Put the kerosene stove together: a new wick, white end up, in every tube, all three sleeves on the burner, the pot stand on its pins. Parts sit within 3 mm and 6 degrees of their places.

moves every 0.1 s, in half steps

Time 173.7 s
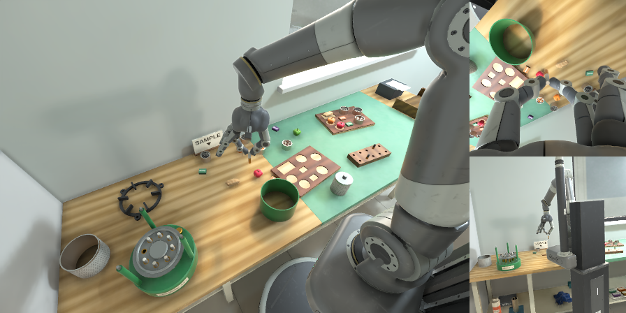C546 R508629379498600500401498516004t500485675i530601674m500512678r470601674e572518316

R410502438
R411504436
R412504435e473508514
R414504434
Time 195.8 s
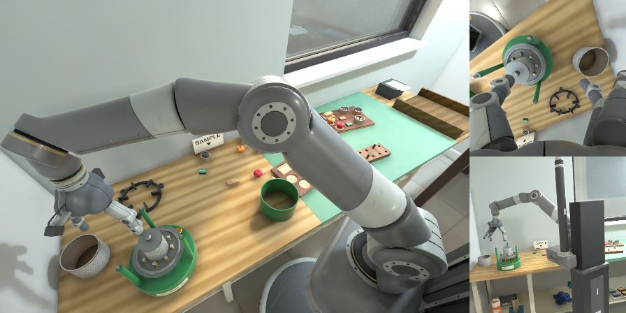C546 R416628311499599490401500512130t500422676i530625657m500575678r470625657e516549319

R465500503492536503500
R463500502492534503500
R463500502491534505500
R463498502491534505500
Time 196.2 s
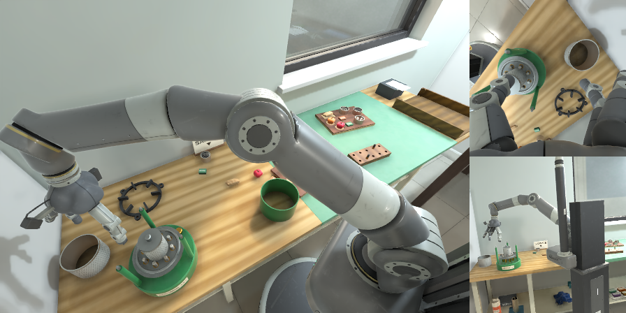C546 R408628311494599484408500538130t500422676i530625657m500575678r470625657e512554319

R465500503491534505500
R464502500493536505500
R464502500493536505500
R464502500493534505500
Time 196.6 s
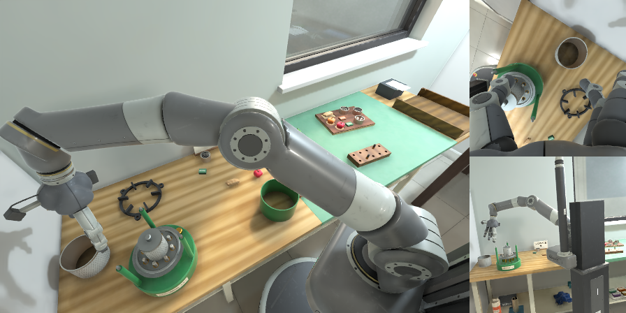C546 R400629311486597481421501562130t500422676i530625657m500575678r470625657e509558319

R463506502494534508500
R466510501494534508500
R467508499494534508500
R466510501496534509500
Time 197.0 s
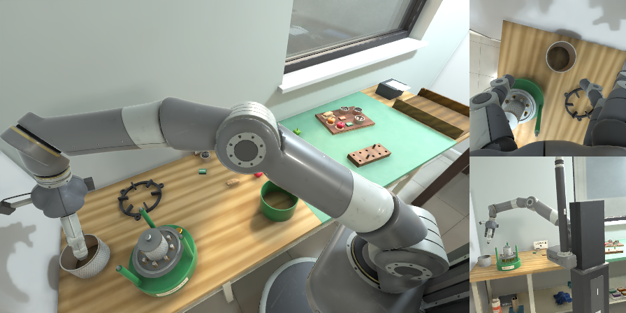C546 R392631311476595482440500580130t500422676i530625657m500575678r470625657e507560318

R468514502496534509500
R470516498496534509500
R470520498496534509500e499500497
R470524498496536509500e497502496
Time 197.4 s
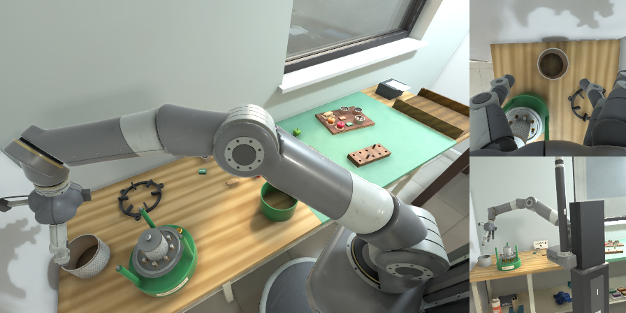C546 R385635311467593486463501593130t500422676i530625657m500575678r470625657e506560317

R468534502498534508500
R464546500498532508500
R463568498499522506500
R464586500500510504500
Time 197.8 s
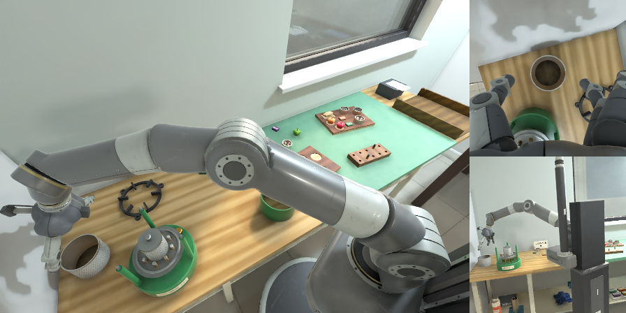C546 R377647311461592492483501598130t500422676i530625657m500575678r470625657e503565314

R475592501
R486584502
R495558502
R497534501
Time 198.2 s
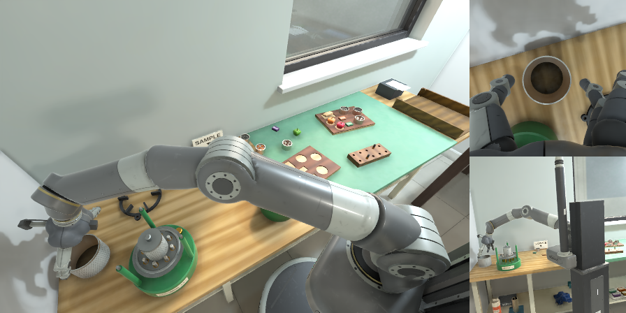C546 R374663312460591493483501599130t500422676i530625657m500575678r470625657e498575314

R500516500
hold
hold
hold
hold
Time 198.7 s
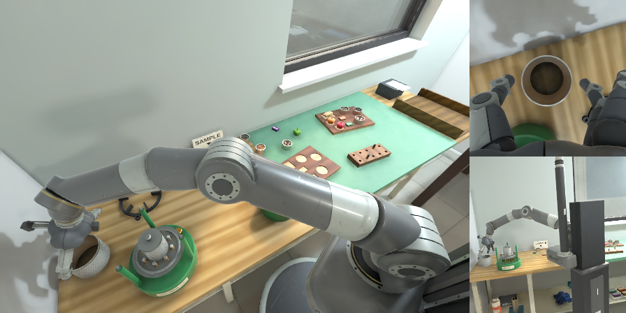C546 R374664312460591493483500599130t500422676i530625657m500575678r470625657e498576314

R500516500
R500530500
R500534500
R500528500
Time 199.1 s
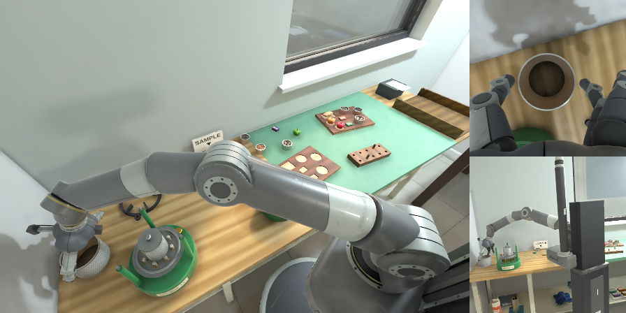C546 R374670312460591493483500599130t500422676i530625657m500575678r470625657e497578314

R501516498
hold
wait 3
Rt500505500m500497500
Rm500496500
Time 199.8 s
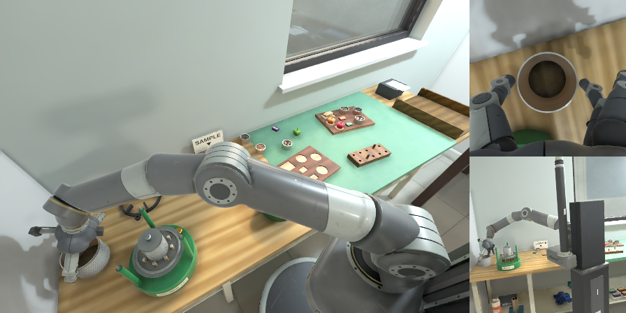C546 R374671311460591493483500599126t500424676i530625657m500574678r470625657e496579314

Rt500505500m500496500
Rm500496500
Rm500496500
Rt500502500m500496500
Rt500503500m500496500
Rt500503500m500496500
Rt500503500m500496500
